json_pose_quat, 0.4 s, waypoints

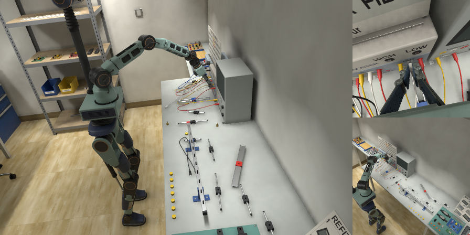R 731 320 124, 49 0 -87, 0 -100 0, 11. Base. Camera 455 -1410 994, -1 84 -55, 99 -6 -10
{"arm": {"position": [0.731, 0.320, 0.124], "rotation": [0.001, -0.968, 0.000, -0.251], "gripper": 0.011}, "base": [0.000, 0.000, 0.000]}

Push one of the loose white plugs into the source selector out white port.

{"arm": {"position": [0.745, 0.320, 0.126], "rotation": [0.001, -0.964, 0.000, -0.266], "gripper": 0.000}}
